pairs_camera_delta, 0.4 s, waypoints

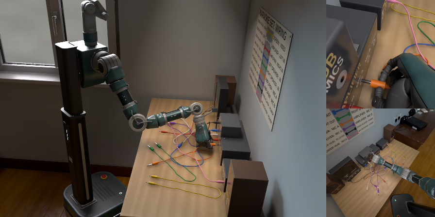R 266 205 1695, 49 71 50, -18 65 -74, 3, tips 18 33 107, 19 57 108, 7 45 63, -11 43 55, -22 42 51. Base. Camera 1767, 2 -89 -46

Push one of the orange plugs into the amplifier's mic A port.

position x=+14 y=-1 z=-2 rotation rx=+0.3 ry=+0.9 rz=-0.6 grip=-3 thumb thumb_x=+3 thumb_y=+16 thumb_z=-9 index index_x=+2 index_y=-15 index_z=-9 middle middle_x=+0 middle_y=+0 middle_z=-1 ring ring_x=+0 ring_y=+0 ring_z=+0 little little_x=+0 little_y=+0 little_z=+0 | base forward=+0 left=+0 turn_left=+0.0
